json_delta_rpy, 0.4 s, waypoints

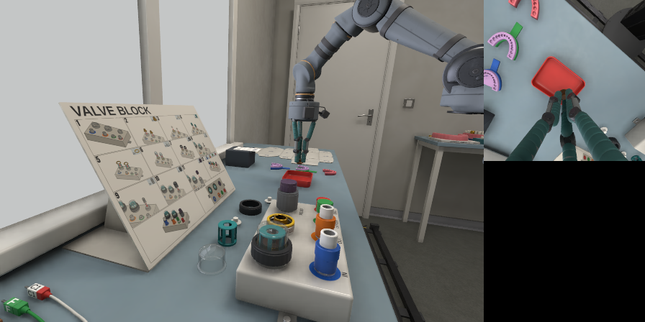R 530 -324 92, -1 2 -100, -97 23 1, 11. Camera 496 542 269, 27 -94 -22, -96 -28 3

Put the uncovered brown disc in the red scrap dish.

{"arm": {"position": {"x": -0.1, "y": -34.8, "z": -49.6}, "rotation": {"roll": -0.5, "pitch": -0.2, "yaw": -2.0}, "grip": 0.06}}
